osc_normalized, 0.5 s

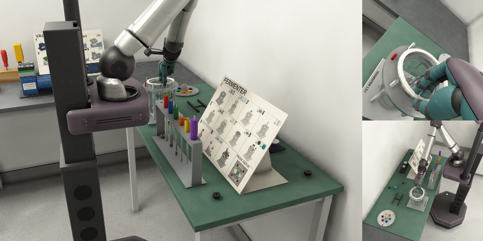R 299 352 189, 0 1 -100, 0 100 1, 3, tips 16 37 124, 24 55 126, 6 56 125, -10 43 56, -22 42 50. Base. Camera -54 -1091 711, 26 86 -43, 96 -29 0

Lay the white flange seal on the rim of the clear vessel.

[-0.001, -0.015, -0.045, 0.000, 0.000, 0.000, 1.00, 0.000, 0.000, 0.000, 0.000, 0.000, 0.000, 0.000, 0.000, 0.000, 0.000, 0.000, 0.000, 0.000, 0.000, 0.000, 0.000, 0.000, 0.000]
